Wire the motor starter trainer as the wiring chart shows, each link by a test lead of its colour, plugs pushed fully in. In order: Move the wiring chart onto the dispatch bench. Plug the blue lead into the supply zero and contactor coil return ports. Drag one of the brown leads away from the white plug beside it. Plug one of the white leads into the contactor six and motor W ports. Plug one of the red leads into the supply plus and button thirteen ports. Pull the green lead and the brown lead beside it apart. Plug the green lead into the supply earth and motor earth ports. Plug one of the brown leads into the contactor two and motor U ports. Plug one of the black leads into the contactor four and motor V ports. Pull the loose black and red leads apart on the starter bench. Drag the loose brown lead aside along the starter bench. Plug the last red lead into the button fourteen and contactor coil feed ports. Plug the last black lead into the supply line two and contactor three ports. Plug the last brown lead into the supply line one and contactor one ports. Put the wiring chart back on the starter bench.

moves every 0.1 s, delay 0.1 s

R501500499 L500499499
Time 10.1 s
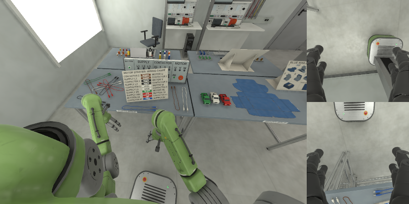C551 R507657299500600500403500525126t518426647i518574647m482574647r482426647e543622237 L420664329500600500597500475126t518574647i518426647m482426647r482574647e449624261 E514550

R502507512500502500500t500506500i500494500m500494500r500506500 L497497513
R505520531500504500500t500512500i500489500m500489500r500511500e493505520 L491494535
R517519544500507500500t500511500i500489500m500489500r500511500e494500525 L495486549
R534508547501511500500t500509499i500490499m500490499r500510499e500495525 L507476550e492490526
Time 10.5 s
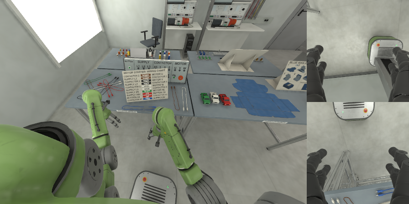C551 R509662308500600499404500529113t518436647i518565647m482565647r482435647e541623242 L418663339500600500597500475126t518574647i518426647m482426647r482574647e446623269 E514550

R548497542501514500500t500506500i500489500m500489500r500511500 L520466543
R556494533501514501500t500505500i500489500m500489500r500511500 L528461535
R562492523502514500500t500505500i500488500m500488500r500512500 L524467522
R565492514501515499500t500507500i500490500m500490500r500510500 L512484508
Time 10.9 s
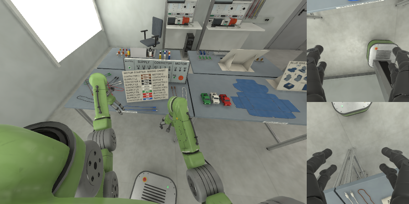C551 R529662323499600499411500546092t518444647i518552647m482552647r482449647e543622249 L426650355500600499597500475126t518574647i518426647m482426647r482574647e444613283 E514550

R566493506501515499500t500508500i500496500m500496500r500504500
R565494501501514499500t500508500i500497500m500497500r500503500
R565495498500514499500t500498500i500497500m500497500r500503500
R566495496500514499500t500501500i500489499m500489499r500511499 L500499499
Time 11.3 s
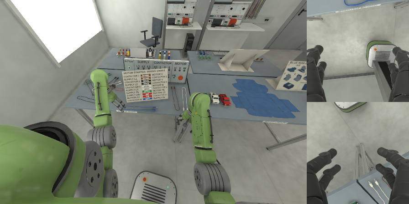C551 R555660327499600500423499564075t518453647i518544647m482544647r482456647e549620253 L427648357500600500597500475126t518574647i518426647m482426647r482574647e444610286 E514550

R567495492500514499500i500499500m500499500r500501500 L501499499
R566495485500514499500t500506500
R564494478500514499500
R561494473500514499500
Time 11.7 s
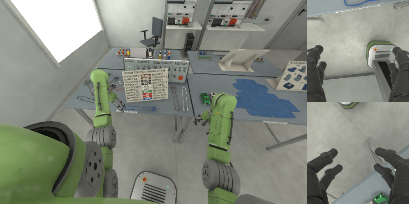C551 R582658322499600500437499578070t518455647i518542647m482542647r482458647e557619253 L427648357500600500597500475126t518574647i518426647m482426647r482574647e444610285 E514550

R559494469500514499500
R559495468500514499500
R558495466500514499500
R556494464499513499500
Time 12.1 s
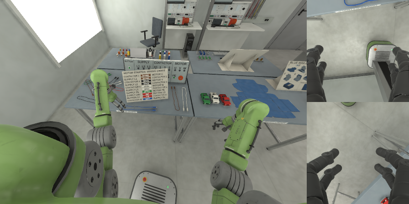C551 R607656311499600501454499589070t518457647i518542647m482542647r482458647e564617251 L427648357500600500597500475126t518574647i518426647m482426647r482574647e444610286 E514550

R552494459499514499500
R549493455500514499500
R546493452500514499500
R545492451499514499500
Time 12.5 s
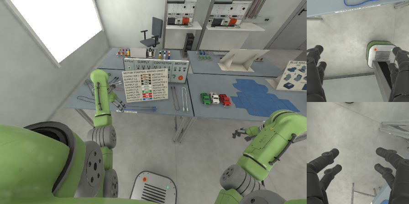C551 R628654293499600501472499596070t518457647i518543647m482543647r482458647e571615247 L427648357500600500597500475126t518574647i518426647m482426647r482574647e444610285 E514550

R545492451499514499500
R546492452499513499500
R546491454499513499500
R547490456500514499500
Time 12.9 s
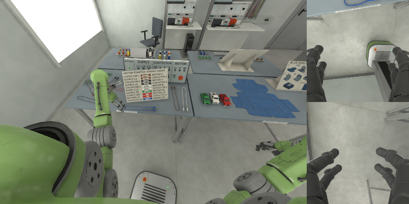C551 R648650274499600500492500600070t518457647i518543647m482543647r482458647e580613243 L427648357500600500597500475126t518574647i518426647m482426647r482574647e444610286 E514550

R536492467500511499500
R517496483
Re500490500
hold
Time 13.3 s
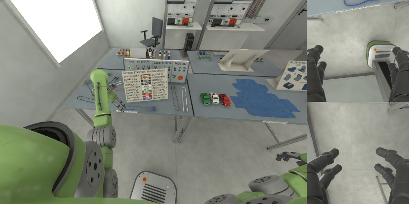C551 R659648263499600500504500600070t518457647i518543647m482543647r482458647e589610241 L427648357500600500597500475126t518574647i518426647m482426647r482574647e443610286 E514550

hold
hold
hold
hold
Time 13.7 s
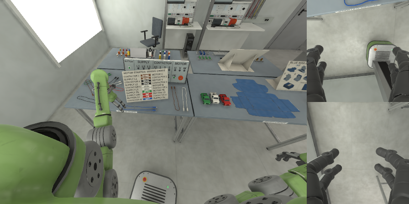C551 R660648263500600500504500600070t518457647i518543647m482543647r482458647e590609240 L427648357500600500597500475126t518574647i518426647m482426647r482574647e444610286 E514550

L499499498
L499499498
hold
hold
hold
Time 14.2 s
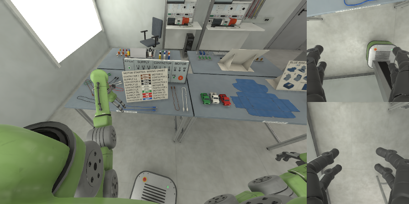C551 R659648263500600500504500600070t518457647i518543647m482543647r482458647e589609240 L427648357500600500597500475126t518574647i518426647m482426647r482574647e444610286 E514550

B501501500
B502505501
B504511502
B506517502
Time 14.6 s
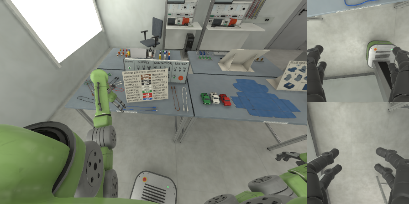C551 R659649263500600500504500600070t518457647i518543647m482543647r482458647e589609241 L427647357500600500597500475126t518574647i518426647m482426647r482574647e443610286 E514550

B509522503
B511528504
B513533504
B514538505
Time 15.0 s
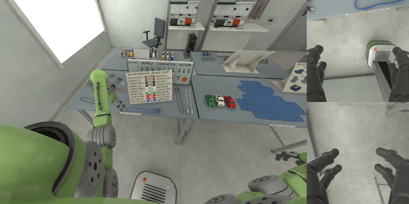C551 R659648264500600500504500600070t518457647i518543647m482543647r482458647e590609240 L426648357500600500597500475126t518574647i518426647m482426647r482574647e445610285 E514550

B516542506
B518547506
B520551506
B521554507
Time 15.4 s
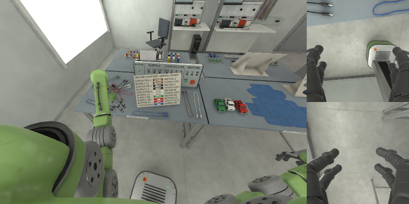C551 R659648264500600500504500600070t518457647i518543647m482543647r482458647e591609239 L427647357500600500597500475126t518574647i518426647m482426647r482574647e445610285 E514550

B522558508
B524562509
B525565509
B526566509
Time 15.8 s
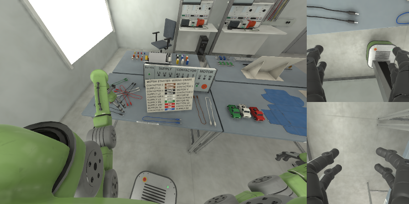C551 R659648263500600500504500600070t518457647i518543647m482543647r482458647e592609238 L427648357500600500597500475126t518574647i518426647m482426647r482574647e446610284 E514550

B526568509
B527569509
B527571510
B527572510
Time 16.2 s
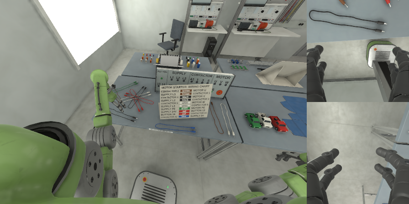C551 R659648263500600500504500600070t518457647i518543647m482543647r482458647e593609238 L427648357500600500597500475126t518574647i518426647m482426647r482574647e447610283 E514550

B527572510
B528571509
B527571510
B527570510
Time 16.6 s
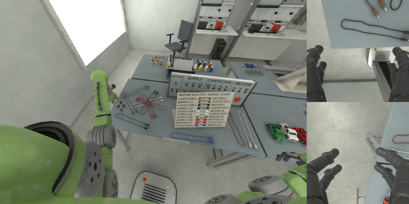C551 R660648263500600500504500600070t518457647i518543647m482543647r482458647e593609238 L427648356500600500597500475126t518574647i518426647m482426647r482574647e448610283 E514550

B526568509
B526566508
Re500493501 B524564508
B523561509
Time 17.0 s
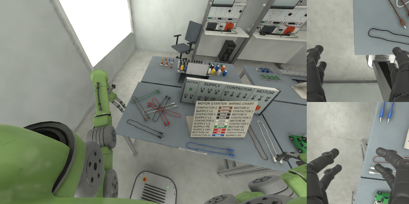C551 R659648263500600500504500600070t518457647i518543647m482543647r482458647e593609238 L427648356500600500597500475126t518574647i518426647m482426647r482574647e447610283 E514550

B522557508
B521553507
B519550506
B518546506
